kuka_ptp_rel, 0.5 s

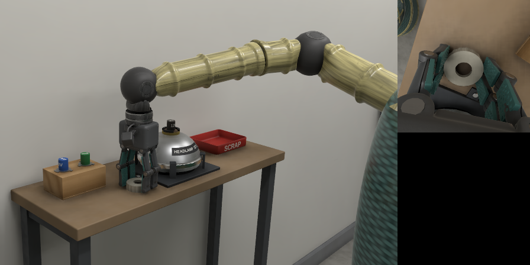R joints 108 -3 79 86 108 81 -30, 640 311 21, 1 0 -100, 90 43 0, 54. Torso joints 504. Camera -342 824 466, 79 -55 -28, -56 -83 5

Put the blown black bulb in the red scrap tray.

PTP_REL {A1 -0.03, A2 -0.03, A3 -0.01, A4 -0.08, A5 0.04, A6 0.04, A7 -0.05}
GRIP(69.4)
